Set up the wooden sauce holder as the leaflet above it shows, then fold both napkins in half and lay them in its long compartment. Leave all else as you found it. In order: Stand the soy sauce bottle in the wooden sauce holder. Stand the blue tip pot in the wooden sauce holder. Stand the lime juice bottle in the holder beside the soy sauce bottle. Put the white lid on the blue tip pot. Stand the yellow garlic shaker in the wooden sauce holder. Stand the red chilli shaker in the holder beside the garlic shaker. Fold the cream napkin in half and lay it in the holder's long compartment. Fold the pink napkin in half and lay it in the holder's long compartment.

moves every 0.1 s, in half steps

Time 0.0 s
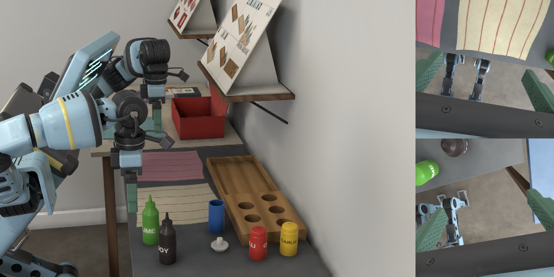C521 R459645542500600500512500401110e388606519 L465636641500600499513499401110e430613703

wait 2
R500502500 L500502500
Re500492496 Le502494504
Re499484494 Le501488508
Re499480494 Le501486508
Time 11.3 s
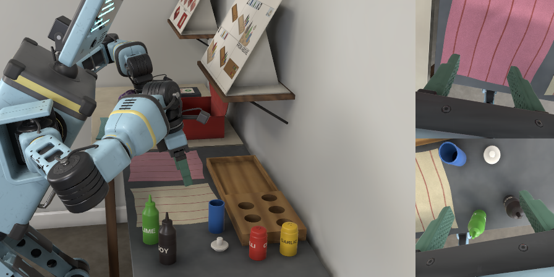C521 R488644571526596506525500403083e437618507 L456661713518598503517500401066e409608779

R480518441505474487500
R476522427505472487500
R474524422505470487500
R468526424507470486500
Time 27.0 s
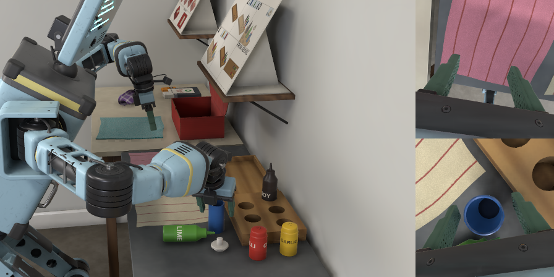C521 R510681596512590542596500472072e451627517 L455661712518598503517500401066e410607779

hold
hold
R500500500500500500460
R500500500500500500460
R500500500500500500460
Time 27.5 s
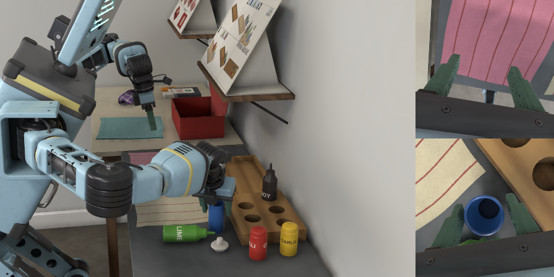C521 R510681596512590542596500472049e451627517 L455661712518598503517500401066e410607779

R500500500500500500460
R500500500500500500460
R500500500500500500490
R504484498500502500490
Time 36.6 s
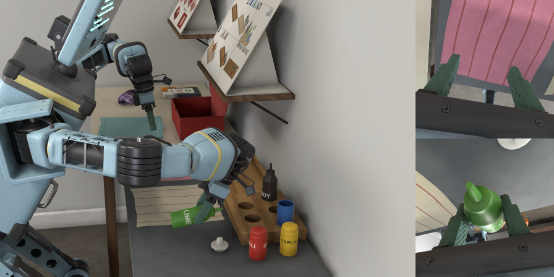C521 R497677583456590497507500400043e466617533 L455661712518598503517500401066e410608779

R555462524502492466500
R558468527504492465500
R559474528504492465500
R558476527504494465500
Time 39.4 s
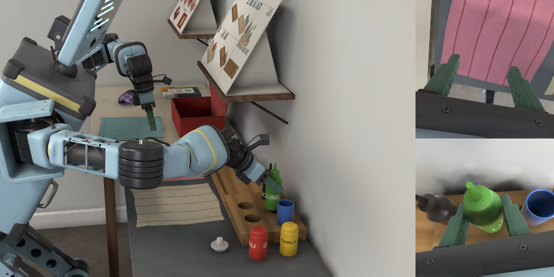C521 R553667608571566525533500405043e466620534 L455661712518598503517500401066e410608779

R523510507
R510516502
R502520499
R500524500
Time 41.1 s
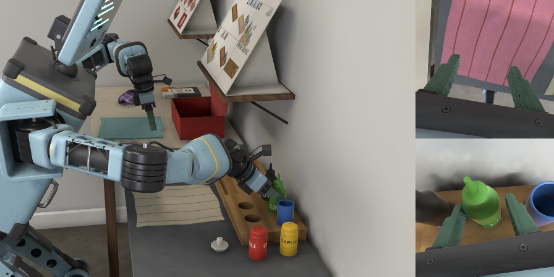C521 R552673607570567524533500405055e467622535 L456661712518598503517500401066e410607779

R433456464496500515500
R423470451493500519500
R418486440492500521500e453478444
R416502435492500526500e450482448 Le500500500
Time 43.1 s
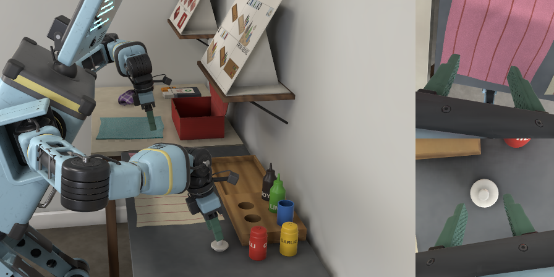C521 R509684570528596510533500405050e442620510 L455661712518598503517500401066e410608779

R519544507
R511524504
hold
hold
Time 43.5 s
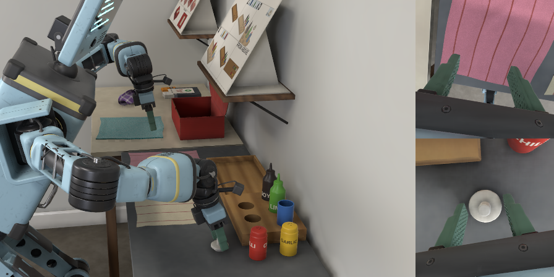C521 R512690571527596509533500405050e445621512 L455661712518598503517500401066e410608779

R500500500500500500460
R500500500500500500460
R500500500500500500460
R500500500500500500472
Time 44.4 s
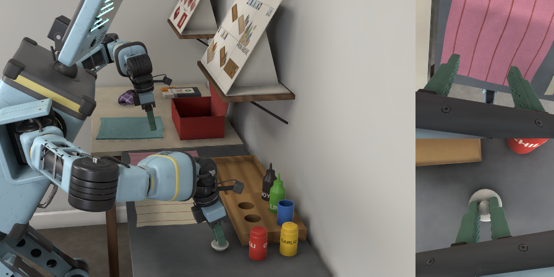C521 R512688571528596510533500405014e444621512 L455661712518598503517500401066e410608779

R528418514
R546414523500500500500e533466529
R564424530e548462544
R579436535e555466554
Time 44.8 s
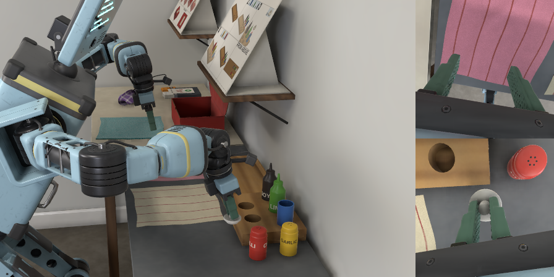C521 R522670575528596510533500405014e451614517 L455661712518598503517500401066e410607779

R590456539
R596472542
R591484540
R582494536
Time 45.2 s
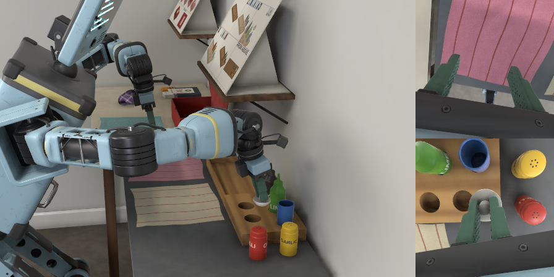C521 R541663583527596510533500405014e464611533 L455661712518598503517500401066e410607779

R565502528e539500563
R548508518e525502546
R526504508e513502525
hold
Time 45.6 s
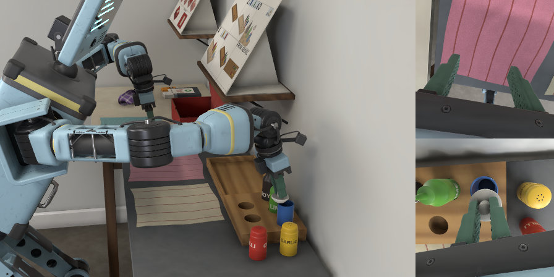C521 R552663588527596510533500405014e471611543 L455661712518598503517500401066e410608779

R502500499
hold
hold
R512502503
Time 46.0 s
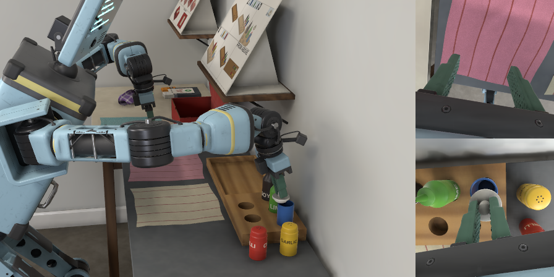C521 R552663588528596510533500405014e471612543 L455661712518598503517500401066e410608779

R523504507
R521508508
R513512505
R507514501
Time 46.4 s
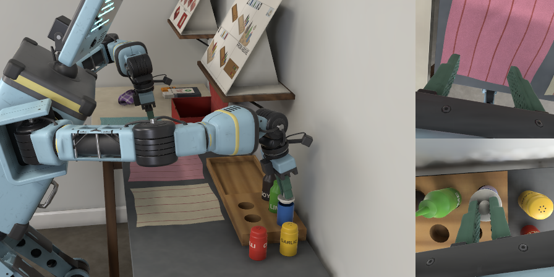C521 R556665589528596510533500405014e473613548 L455661713518598503517500401066e410608779

R503516501
R500516500
R500516500
R499510498
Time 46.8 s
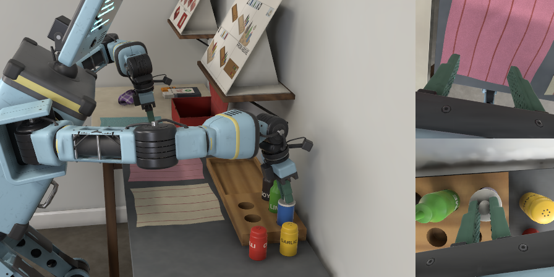C521 R557668589528596510533500405014e473615548 L455661712518598503517500401066e410608779

hold
hold
hold
R500504500500500500540
R500504500500500500540
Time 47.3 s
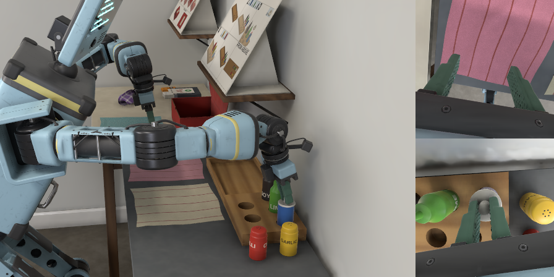C521 R556668589528595510533500405016e473615548 L455661712518598503517500401066e410608779

R500502500500500500540
R500502500500500500532
hold
hold
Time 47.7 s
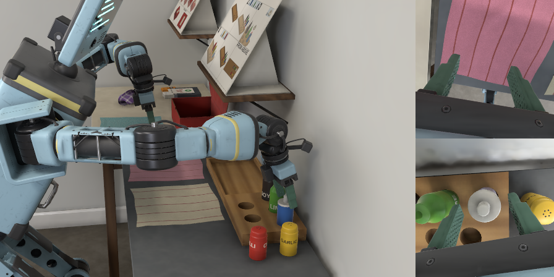C521 R556669589528595510533500405062e473615548 L455661712518598503517500401066e410608779

R497486499499498503500
R492464497498496505500
R487460491498494505500
R486474478497490508500
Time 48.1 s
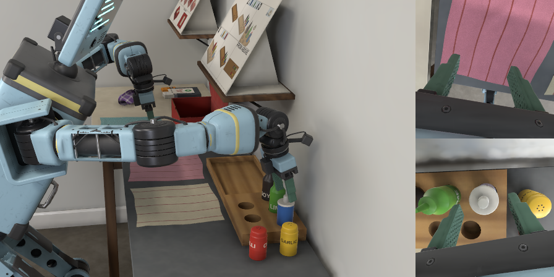C521 R555663588525596509535500406062e473613547 L455661712518598503517500401066e410608779

R487496457496488511500e493492490
R489512437496490511500
R492524423497492508500
R495532421496492506500
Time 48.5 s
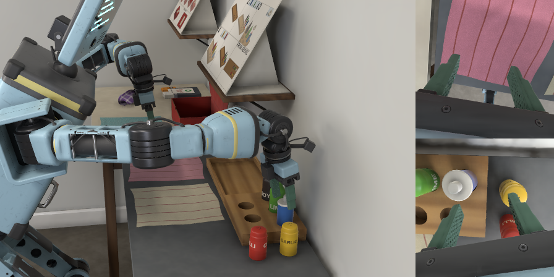C521 R552665576518598509542500409062e471613543 L455661712518598503517500401066e410608779

R501530434496492506500
R503530453496492506500
R503522472
R501510487499498503500
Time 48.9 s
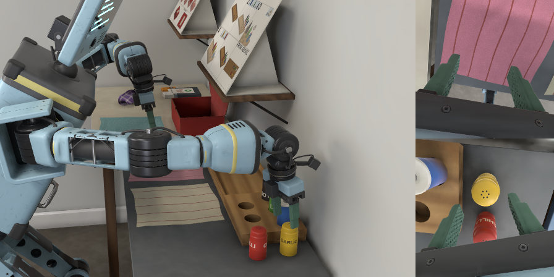C521 R553671565514599507547500412062e471617542 L455661712518598503517500401066e409608779

hold
hold
R499500503
hold
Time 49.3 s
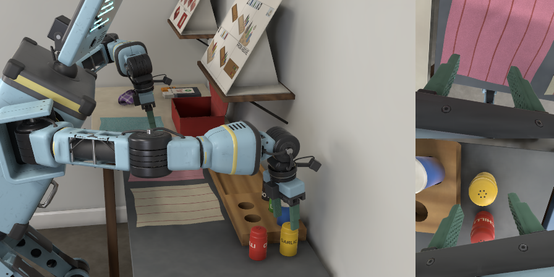C521 R552671565513599507547500412062e471617542 L455661712518598503517500401066e410608779

hold
R505522502500500500510
R511546506
R515556509e510522522
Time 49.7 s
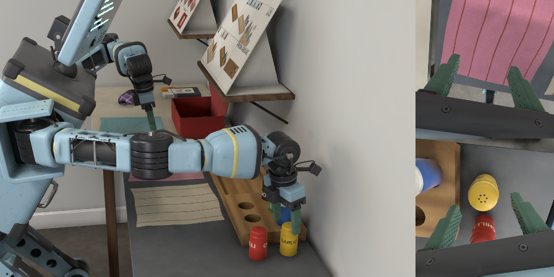C521 R554675565513599507547500412073e472619544 L455661712518598503517500401066e410608779

R515550509
R510540507
R506532504
R505516502
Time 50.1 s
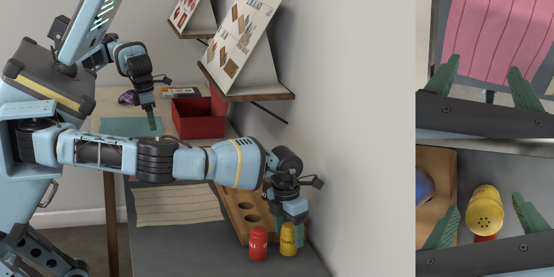C521 R556684567513599507547500412072e474624548 L455661712518598503517500401066e410607779

hold
hold
hold
R500500500500500500460
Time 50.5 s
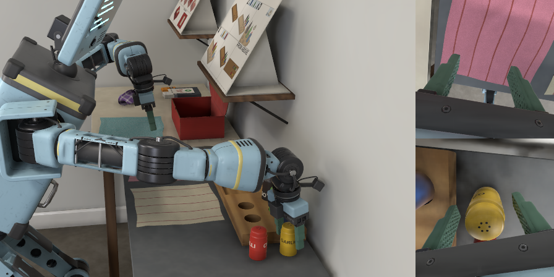C521 R556685567513599507547500412072e474624548 L455661712518598503517500401066e410607779

R500502500500500500460
R500500500500500500460
R500500500500500500460
R500500500500500500490
R500500500500500500490
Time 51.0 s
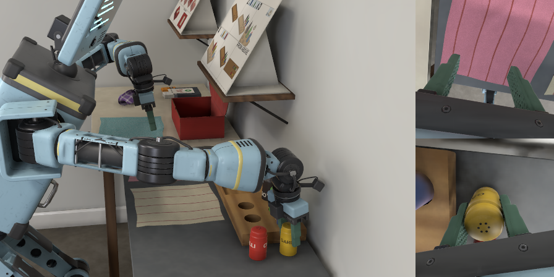C521 R556685567513599507547500412041e474624548 L455661712518598503517500401066e410607779

R500494500500500500490
R497470503
R492446506
R482438514
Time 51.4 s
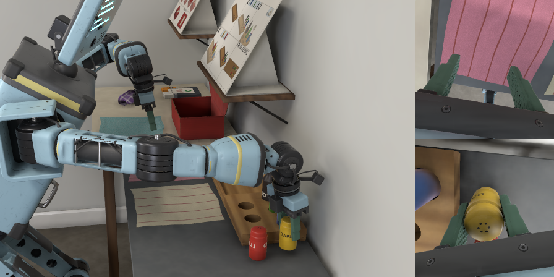C521 R556679568513599507547500412041e473621547 L455661712518598503517500401066e410607779

R471444524
R459456536e478464466
R447470548
R440484562
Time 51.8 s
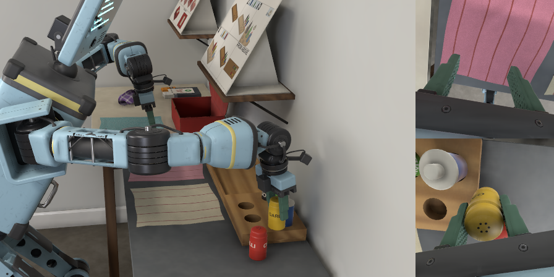C521 R547670575513599507547500412041e469614540 L455661712518598503517500401066e410608779

R442494572
R451506572
R461512566e503498507
R473518552e505496511
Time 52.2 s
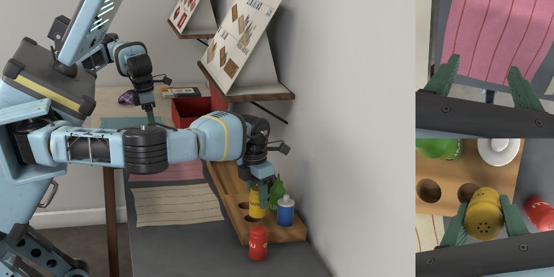C521 R536671590513599507547500412041e469613539 L455661712518598503517500401066e409607779

R483516536
R491510519
hold
hold
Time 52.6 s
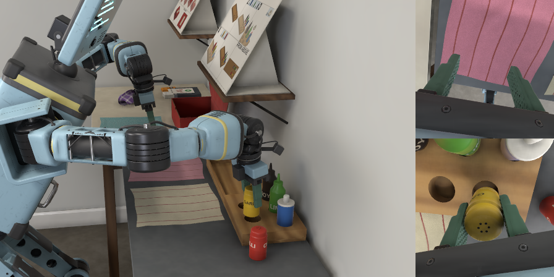C521 R534673595513599507547500412041e470613540 L455661712518598503517500401066e410607779

R500500500
R500502500
R505510502
R508518503
R506522504
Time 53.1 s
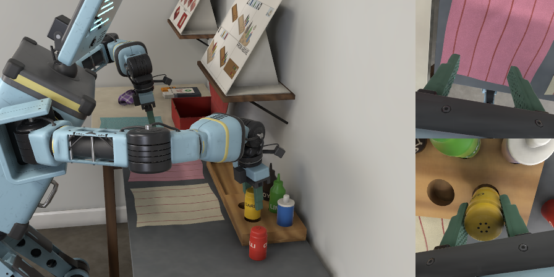C521 R535676596513599507547500412041e470614541 L455661712518598503517500401066e410607779

R501522502
R500524500
R499528498
R500526500
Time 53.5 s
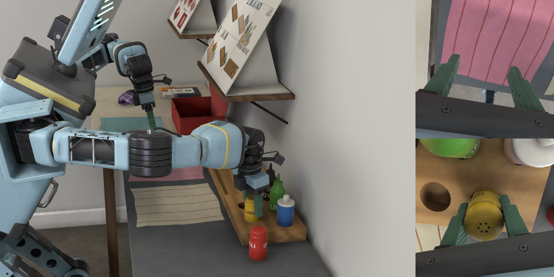C521 R535681596513599507547500412041e471617542 L455661712518598503517500401066e410607779

R500522500
R500512500
hold
hold
R500502500500500500521
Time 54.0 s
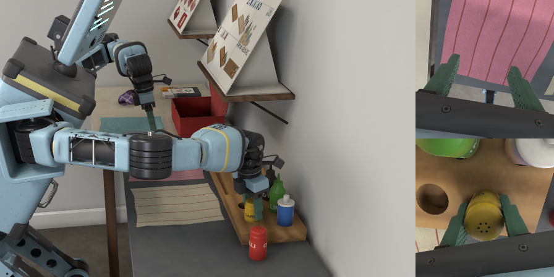C521 R535683596513599507547500412041e471618542 L455661712518598503517500401066e410607779

hold
R500502500
hold
R499484498500498500500
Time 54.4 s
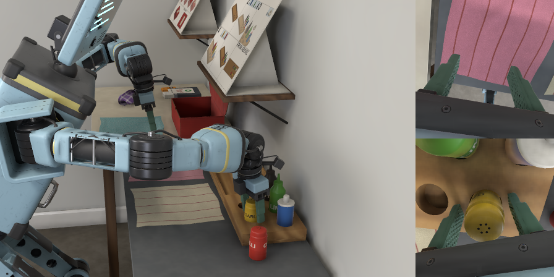C521 R535684596513599507547500412062e471618542 L455661712518598503517500401066e410607779

R496458495500496500500
R492436488500492500500e489468485
R491426480500486500500e486466482
R494434472500484500500e481470478
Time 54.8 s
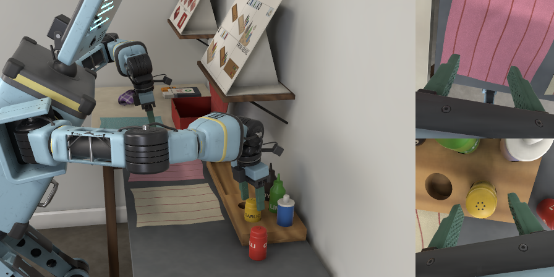C521 R534671593513599508553500415062e469613539 L455661712518598503517500401066e410607779

R494454463500484500500e482484475
R497470453500484500500
R497486440500480500500
R499500426500476500500
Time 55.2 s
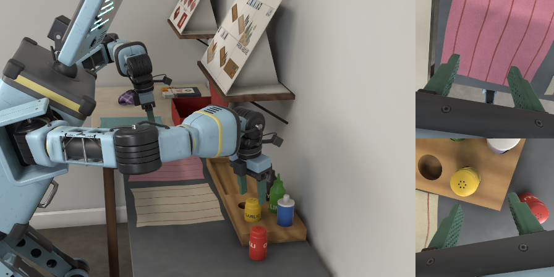C521 R533664583512599510564500423062e464611532 L455661712518598503517500401066e409608779

R503514413500474500500
R504522411500474500500
R502522418500478500500e479510472
R501522434498480501500
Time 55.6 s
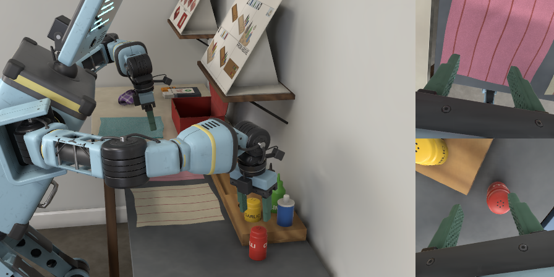C521 R533668565510599512577500436062e459615525 L455661712518598503517500401066e409608779

R502520455498482501500
R502516475500488500500
R502506490
hold
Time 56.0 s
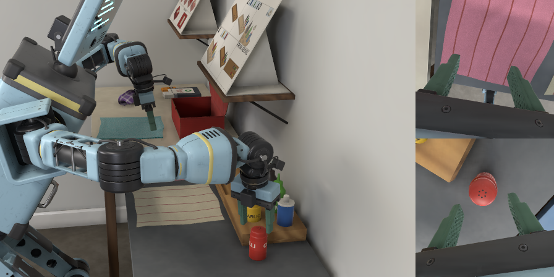C521 R533671558509599513582500443062e457616523 L455661712518598503517500401066e410608779

hold
R502522505500500500510
R507546510
R508554514
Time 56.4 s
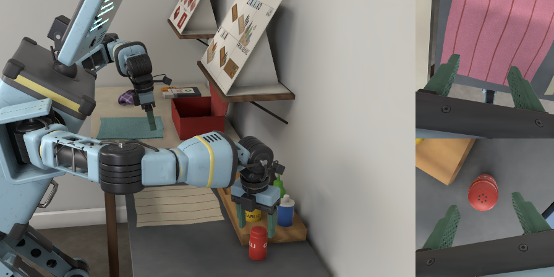C521 R534676559508599513582500443072e458618524 L455661712518598503517500401066e410607779

R508548514
R507540510
R503532507
R502518505
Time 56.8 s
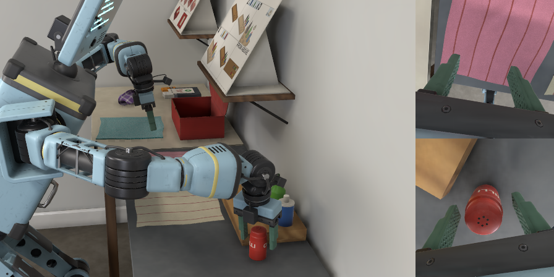C521 R535685562508599513582500443072e460622526 L455661712518598503517500401066e410607779

hold
hold
hold
R500500500500500500460
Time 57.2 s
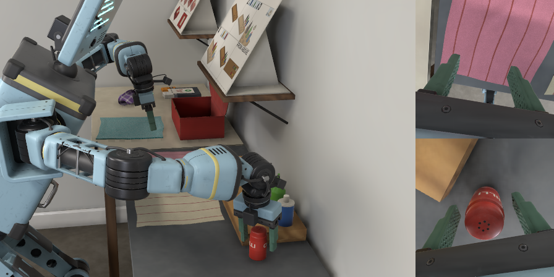C521 R536685562509599513582500443070e460622526 L455661712518598503517500401066e410607779

R500500500500500500460
R500500500500500500460
R500500500500500500460
R500500500500500500490
R500500500500500500490
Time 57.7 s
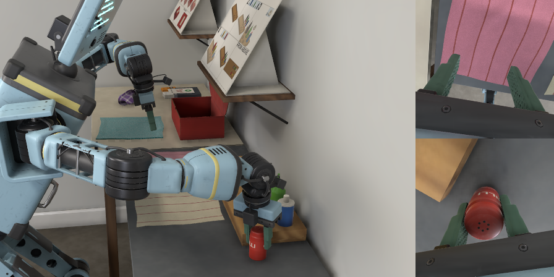C521 R536685562509599513582500443041e460622526 L455661712518598503517500401066e410607779

R499482503500500500490e497486499
R496454506500502500500e500474500
R492426517500504500500
R483414532500504500500
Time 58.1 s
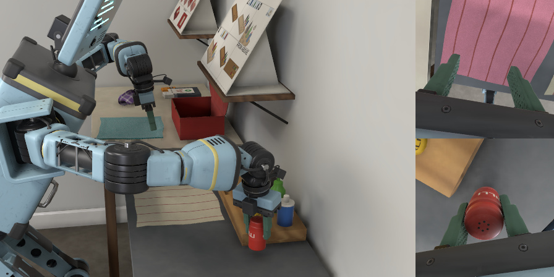C521 R535677564509599513582500442041e460618525 L455661712518598503517500401066e410607779

R475414553498504501500
R469424569499506503500
R469440582501506502500e508468518
R469458591e514468527
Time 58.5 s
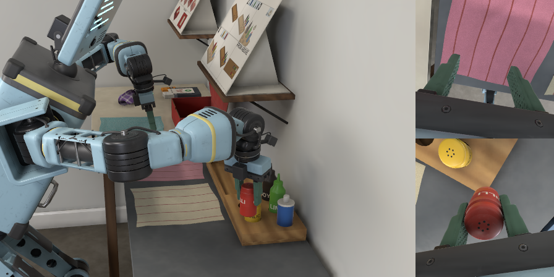C521 R529660577509599512579500439041e460611528 L455661712518598503517500401066e410607779

R471474601500504500500
R479488604500506500500
R488508595500506500500
R500526583500504500500
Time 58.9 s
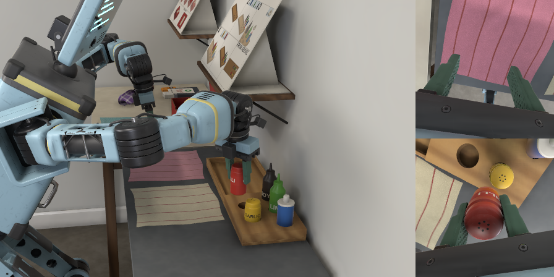C521 R524658599510599511577499436041e466608537 L455661712518598503517500401066e410607779

R513542569503506501500e529506550
R523556556503506501500
R527558540502506499500
R523554527499506498500
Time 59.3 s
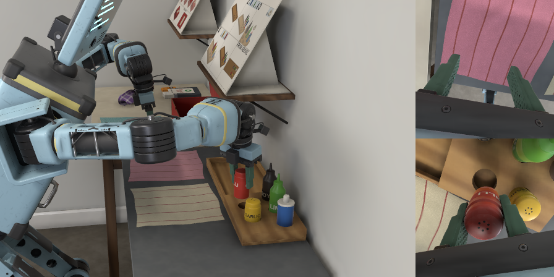C521 R528669611509599511574501433041e473611547 L455661712518598503517500401066e410607779

R517536514499506498500
R507516506
hold
hold
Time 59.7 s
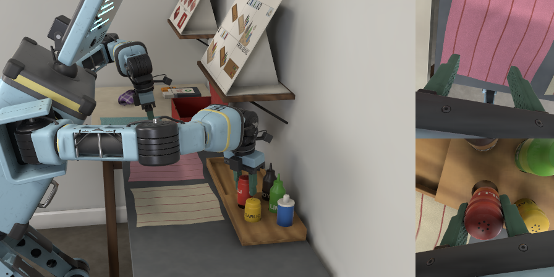C521 R531673613510599511572500431041e474614550 L455661712518598503517500401066e410607779

hold
R504506505
R506514508
R503520507
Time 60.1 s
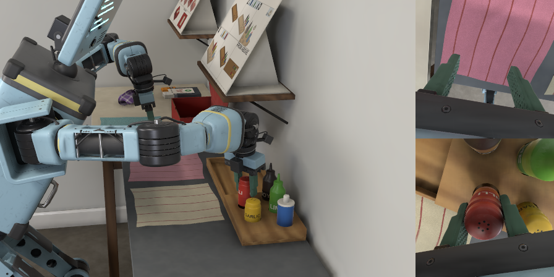C521 R531675614510599511572500431041e475614551 L455661712518598503517500401066e409607779

R503522501
R500526500
R500526500
R500524500
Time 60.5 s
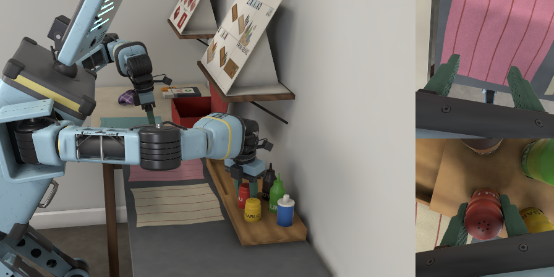C521 R532681614510599511572500431041e475617552 L455661712518598503517500401066e410607779

R500522500
R500514500
hold
hold
